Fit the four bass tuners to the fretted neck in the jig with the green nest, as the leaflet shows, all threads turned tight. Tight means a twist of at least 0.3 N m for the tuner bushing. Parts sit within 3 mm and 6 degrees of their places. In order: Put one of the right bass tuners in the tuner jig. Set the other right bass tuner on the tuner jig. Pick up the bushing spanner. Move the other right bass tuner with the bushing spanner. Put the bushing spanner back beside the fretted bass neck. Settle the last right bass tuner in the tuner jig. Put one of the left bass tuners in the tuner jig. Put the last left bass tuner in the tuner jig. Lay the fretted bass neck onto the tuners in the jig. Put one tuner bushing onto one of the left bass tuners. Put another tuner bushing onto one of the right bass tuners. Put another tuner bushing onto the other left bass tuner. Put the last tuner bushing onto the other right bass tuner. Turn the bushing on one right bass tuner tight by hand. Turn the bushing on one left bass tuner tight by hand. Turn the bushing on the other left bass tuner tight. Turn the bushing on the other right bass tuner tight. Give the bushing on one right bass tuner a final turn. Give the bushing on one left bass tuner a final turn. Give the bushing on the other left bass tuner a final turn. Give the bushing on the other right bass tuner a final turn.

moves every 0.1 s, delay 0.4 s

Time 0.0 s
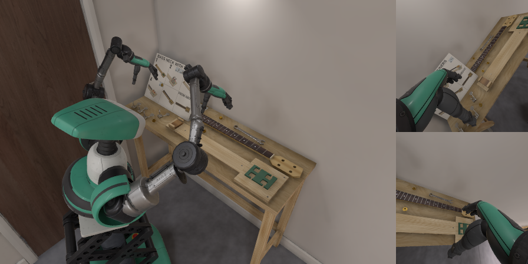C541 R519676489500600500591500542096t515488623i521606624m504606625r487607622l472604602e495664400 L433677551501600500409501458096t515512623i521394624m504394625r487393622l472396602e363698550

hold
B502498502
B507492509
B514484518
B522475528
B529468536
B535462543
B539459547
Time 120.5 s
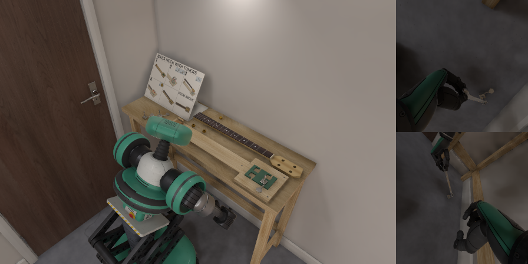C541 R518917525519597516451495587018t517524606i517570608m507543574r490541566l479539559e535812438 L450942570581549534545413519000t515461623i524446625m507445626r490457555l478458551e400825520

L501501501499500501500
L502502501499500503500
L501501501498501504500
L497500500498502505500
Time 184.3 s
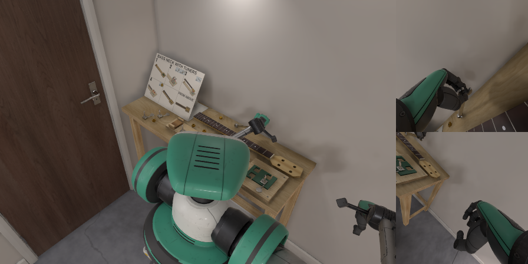C541 R633709368499600500549500587018t517524606i517570608m507543574r490541566l479539559e577643278 L584738527491587548436532430000t516461623i523446625m505447625r490457555l478458551e495726456

L503507498502499499500
L506514496504499499500
L507519495505499499500
L507518497505499499500
L506517497505499499500
L506515498505499500500
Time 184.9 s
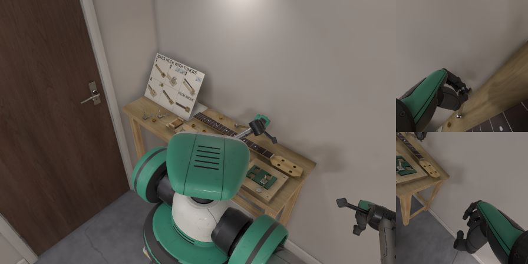C541 R633709368499600500550500587018t517524606i517570608m507543574r490541566l479539559e577643278 L584740526491587549436533430000t516461623i524447625m505447625r490457555l478458551e496727455

L505513499504499500500t506453467m499519489
L504512500503499499500
L504511500503499499500
L504509500503499499500
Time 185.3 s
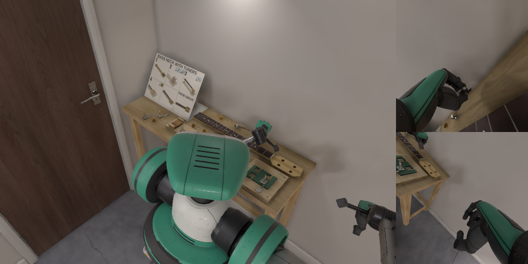C541 R633709368499600500549500587018t517524606i517570608m507543574r490541566l479539559e577643278 L587747525491582556438539432000t516461623i524447625m505447625r490457555l478458551e497729453

L503508501502499500500
L503508501502500500500
hold
hold
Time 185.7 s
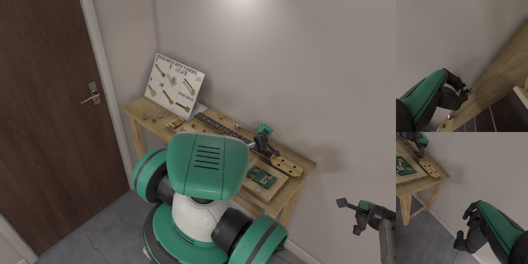C541 R633709368499600500550500587018t517524606i517570608m507543574r490541566l479539559e577643278 L589751526490580560439542433000t515461623i524447625m506446625r490457555l478458551e499729451

L500499499500500499500
hold
hold
Lt503473488i496516492m499511495
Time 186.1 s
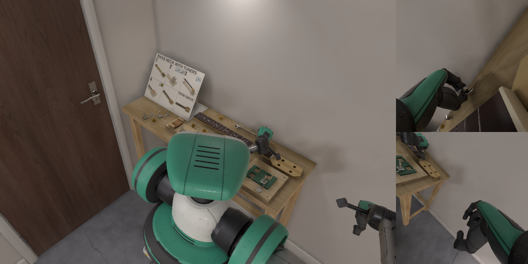C541 R633709368499600500550500587018t517524606i517570608m507543574r490541566l479539559e577643278 L590754526489578561439544434000t515461623i524447625m506446625r490457555l478458551e499729450

Lt501500500i500501500m500501500
Lt500501500i500499500m500499500
Lt500501499i499498500m500499499
Lt500501499i499497500m500498499
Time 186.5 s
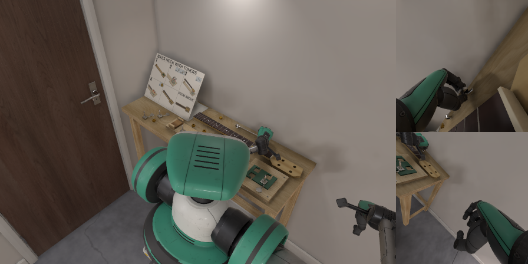C541 R633709368499600500550500587018t517524606i517570608m507543574r490541566l479539559e577643278 L590754526490578562439544434000t515461623i524447625m506446626r490457555l478458551e499729450

Li499497500m500498500
Lt500507500i500491500m500491500r500502504l501502502
Lt500512501i500488500m500488500l500501503
Lt500510501r500502507l501502505
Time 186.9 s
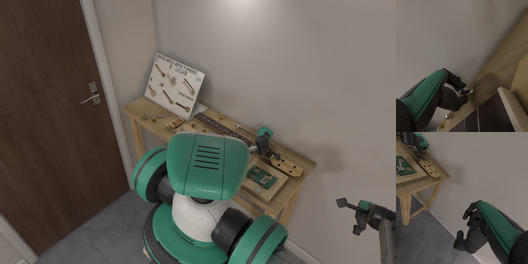C541 R633709368499600500550500587018t517524606i517570608m507543574r490541566l479539559e577643278 L590754526490578561439544434005t515464624i524445625m506444626r490457555l478458551e499729450

Li500494500r500500504l500501503
Lr500501503
Lr500500502l500500502
L499499500498500501500
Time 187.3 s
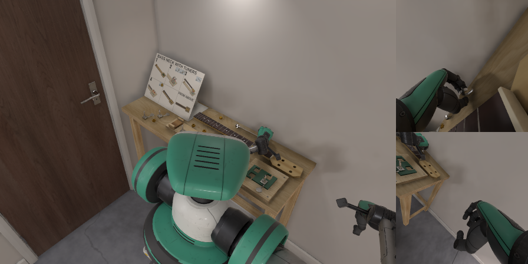C541 R633709368499600500550500587018t517524606i517570608m507543574r490541566l479539559e577643278 L590754526490578561439544434023t515473624i524435625m506434625r490459559l478459553e499729450

L498499500494501501500r500500502
L498498499491501501500r500500502l500500502
L497498498491501502500
L497497497490502502500r500500502
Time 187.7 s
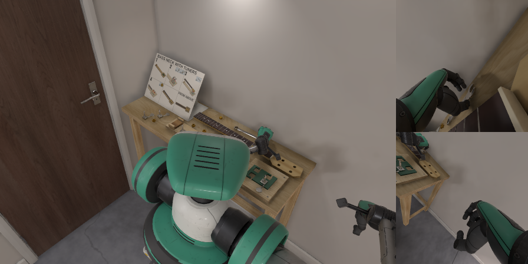C541 R633709368499600500550500587018t517524606i517570608m507543574r490541566l479539559e577643278 L590754526490578561439544434029t515476624i524432625m506431625r490459563l478460557e499729450

L497497497489503502500
L497497498490502502500l501501501
L497498497
L498499496
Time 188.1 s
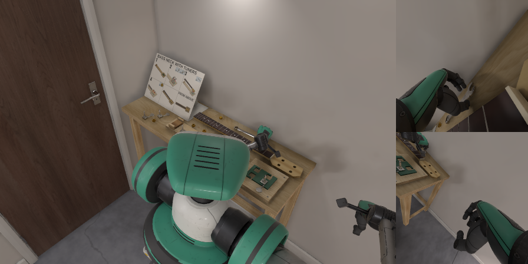C541 R633709368499600500550500587018t517524606i517570608m507543574r490541566l479539559e577643278 L589754524489585551437533430029t515476624i524432625m506431625r490459565l478460559e499728451

L499499495
L499494496
L498488496
L495478497498501498500e493496508
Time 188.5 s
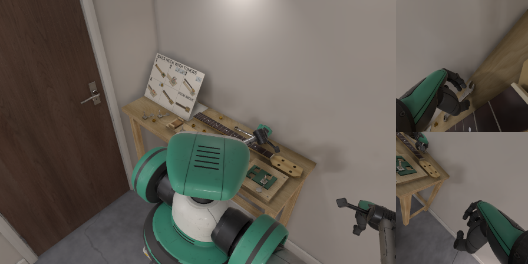C541 R633709368499600500550500587018t517524606i517570608m507543574r490541566l479539559e577643278 L588753523488589543435526429029t515476624i524432625m506431625r490459566l479461560e499727452

L491469497494502495500e488495512
L486461497492503493500e485495513
L481456496491503493500e485497512
L483461497492502494500
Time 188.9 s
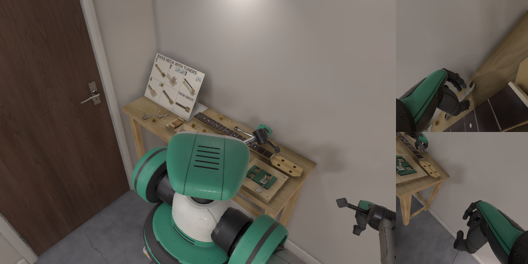C541 R633709368499600500550500587018t517524606i517570608m507543574r490541566l479539559e577643278 L587750521488589543435526429029t515476624i524432625m506431625r490459566l479461560e498728453

L490478498
hold
hold
hold
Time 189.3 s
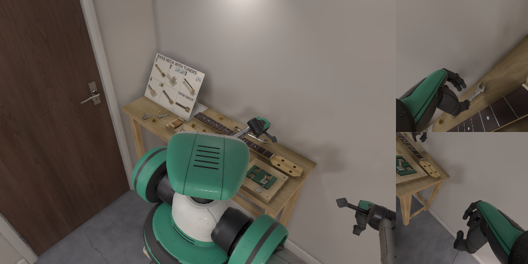C541 R633709368499600500549500587018t517524606i517570608m507543574r490541566l479539559e577643278 L582734520498594534434525429029t515476624i524432625m506431625r490459566l479461560e492726458

L484497507486501500500t500503500i500496500m500497500
L465495513473502501500
L447493517474501500500m500497500
L439496516484500500500
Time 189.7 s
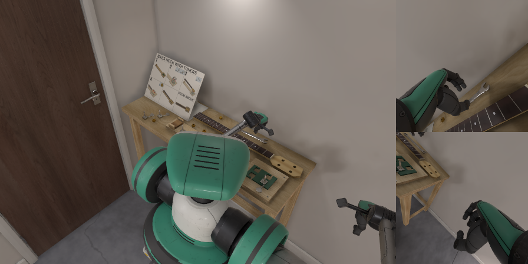C541 R633709368499600500550500587018t517524606i517570608m507543574r490541566l479539559e577643278 L580731519500595532435524428029t515476624i524432625m506431625r490459566l479461560e492726458

L434499516493500500500
L433499515497500500500
L434500514499499501500
L434500515
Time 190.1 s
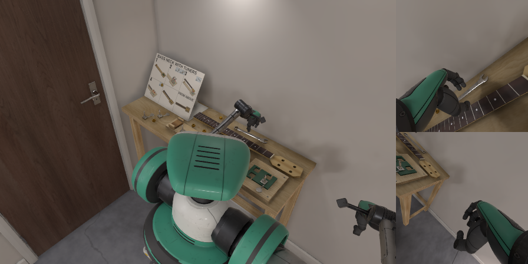C541 R633709369499600500549500587018t517524606i517570608m507543574r490541566l479539559e577643278 L563730523501600502434502425036t515478624i524428625m506428626r490459566l479461560e485724462

L434500515
L433500515500499500500
L433500515
L434500515
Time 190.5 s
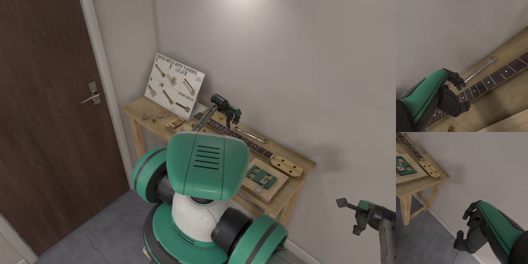C541 R633709368499600500550500587018t517524606i517570608m507543574r490541566l479539559e577643278 L536730529500600500434500425036t515478624i524428625m506428626r490459566l479461560e468728463

L434500515499499501500
L435502514
L440511513
L448518512500499500500
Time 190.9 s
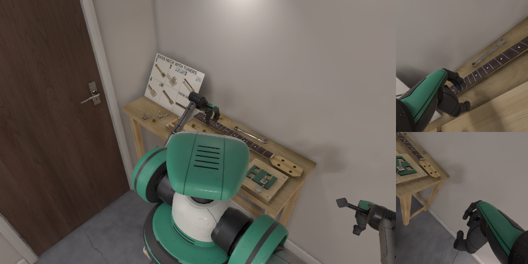C541 R633709368499600500549500587018t517524606i517570608m507543574r490541566l479539559e577643278 L512730534501600501435501424036t515478624i524428625m506428626r490459566l479461560e451729461

L466516508
L483508504
L495503501500500501500
hold
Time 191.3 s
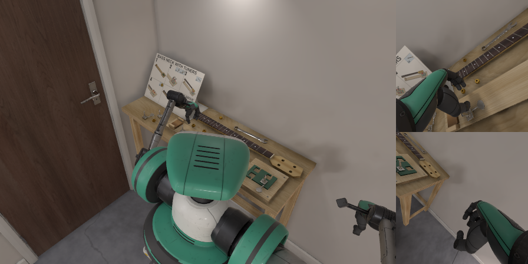C541 R633709368499600500549500587018t517524606i517570608m507543574r490541566l479539559e577643278 L485734540501600500436501424036t515478624i524428625m506428626r490459566l479461560e440729457

hold
hold
L497512498500499500500
L495524496500498501500
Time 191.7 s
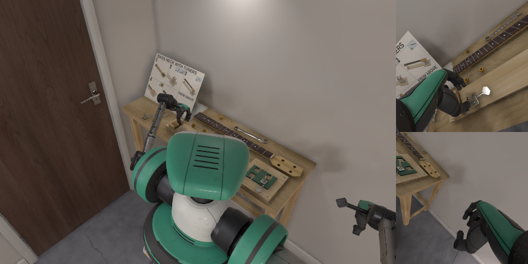C541 R633709368499600500550500587018t517524606i517570608m507543574r490541566l479539559e577643278 L480736541500600500436500423036t515478624i524428625m506428626r490459566l479461560e438730456

L496529496
L498524498
L499521499
L499518499
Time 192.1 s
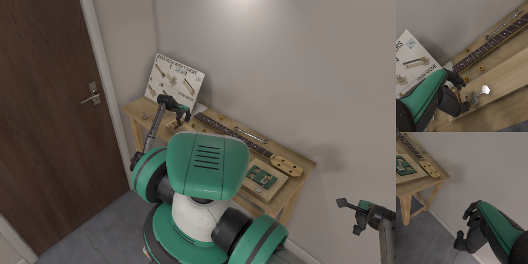C541 R633709368499600500549500587018t517524606i517570608m507543574r490541566l479539559e577643278 L479741540500600500437500422036t515478624i524428625m506428626r490459566l479461560e438732454

L500515500
L500511500
hold
hold
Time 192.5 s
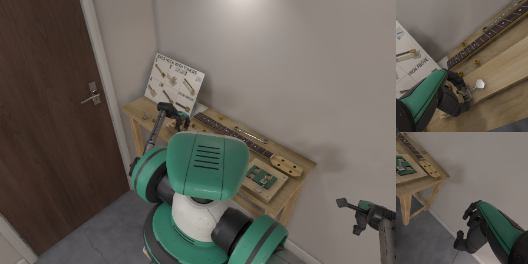C541 R633709368499600500550500587018t517524606i517570608m507543574r490541566l479539559e577643278 L479750540499600500437500422036t515478624i524428625m506428626r490459566l479461560e437735450

hold
L500499499499498500500
L500496499499496500500
L500496499
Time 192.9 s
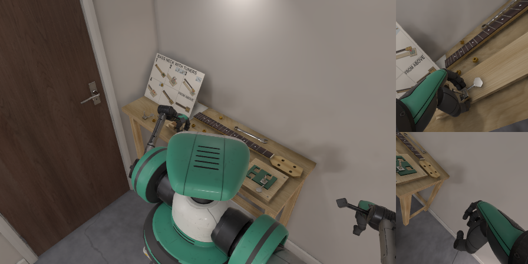C541 R633709368499600500550500587018t517524606i517570608m507543574r490541566l479539559e577643278 L479752540500600501437500422036t515478624i524428625m506428625r490459566l479461560e437736449

hold
hold
hold
Lt500497500i500502500m500503500
Lt500495500i500504500m500505500
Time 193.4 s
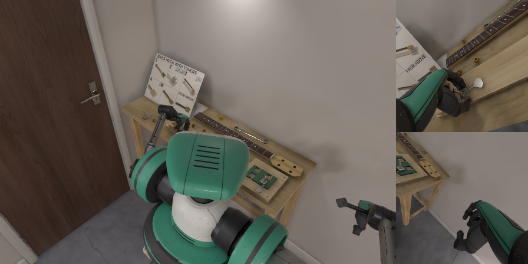C541 R633709369499600500549500587018t517524606i517570608m507543574r490541566l479539559e577643278 L479751540500600500440500420036t515478624i524428625m506427625r490459566l479461560e438736449

Lm500505500
Lt500496500i500504500m500505500
Lt500496500i500504500m500506500
Lt500499500i500504500m500503500
Li499500500m500501499
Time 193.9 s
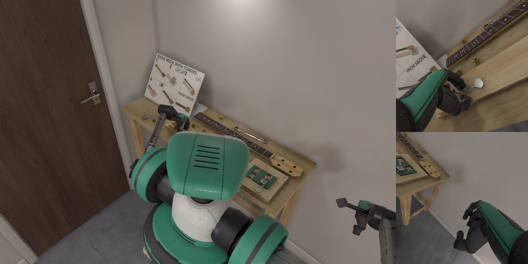C541 R633709368499600500550500587018t517524606i517570608m507543574r490541566l479539559e577643278 L479751540500600500440500420028t515475624i524431625m506431626r490459566l479461560e438736449

Lt501488497i499504499m500505497r500500498l500500498
Lt502477493i499508497m500510495r500500497l500500497
Lt503471489i499513496m499514494l501500497
Lt503473490r500500497l501499497
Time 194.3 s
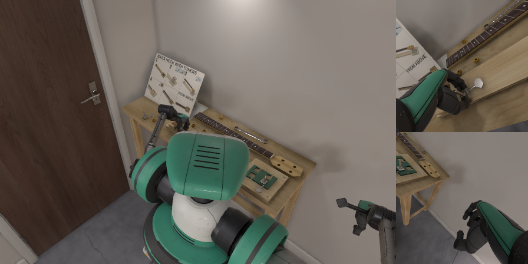C541 R633709368499600500550500587018t517524606i517570608m507543574r490541566l479539559e577643278 L479751540500600500440500420026t515474625i524433625m506434626r490459566l479461560e438736449

Li498513496r500500497
Ll500500498
Lr500500497l500500498
hold
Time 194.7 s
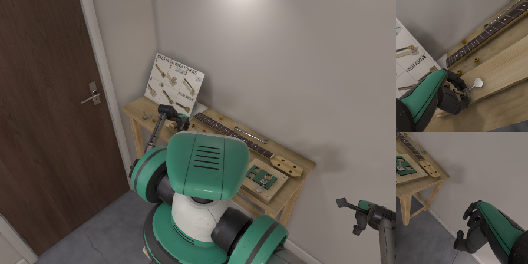C541 R633709368499600500550500587018t517524606i517570608m507543574r490541566l479539559e577643278 L479751540500600500440500420022t515471624i524434625m506434625r490459563l479461556e438736449

Lr500500497l500499498
hold
Lt502474490r499499497l500499498
hold
hold
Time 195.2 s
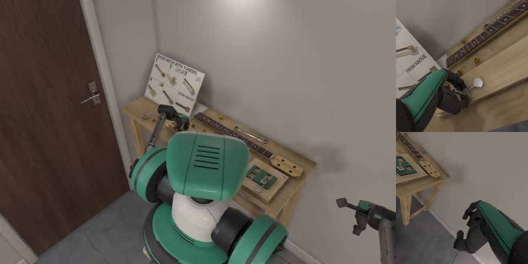C541 R633709368499600500550500587018t517524606i517570608m507543574r490541566l479539559e577643278 L479751540500600500440500420022t515471624i523434625m506434625r491460559l479460553e438736449

L500480500
L503462497500501500500m500514495r500498499l500499499e503490512
L515454486500508500500
L530463472500516500500
L542477461500523500500
L548489456500527500500
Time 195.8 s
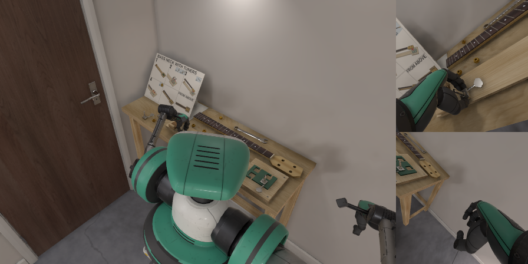C541 R633709369499600500550500587018t517524606i517570608m507543574r490541566l479539559e577643278 L479746540500600500440500420022t515471624i523434625m506434625r490459557l478459552e438734452

L551498453499529500500
L552500452499529500500
L552500451499529499500
L552500451499529499500
